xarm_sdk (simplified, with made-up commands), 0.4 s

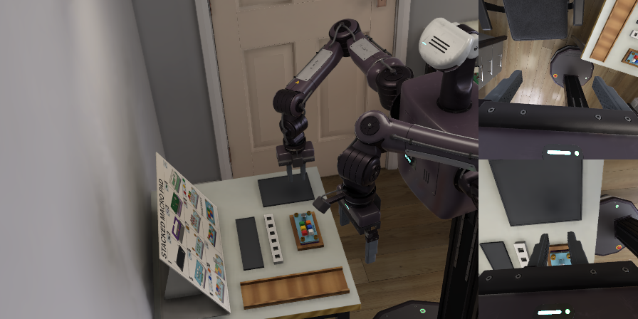R 310 -392 107, 0 0 -100, -98 22 0, 28. L 403 192 443, 0 0 -100, 0 -100 0, 110. Base. Camera 877 1077 1532, -20 -74 -65, -94 33 -9
right.set_servo_cartesian([309.6, -391.5, 106.8, 179.7, 0.2, -102.6])
right.set_gripper_position(219)
left.set_servo_cartesian([402.7, 192.0, 442.6, -179.9, 0.1, 0.0])
left.set_gripper_position(850)
base.move(0.0, 0.0, 0.0)

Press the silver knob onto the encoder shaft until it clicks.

finish()
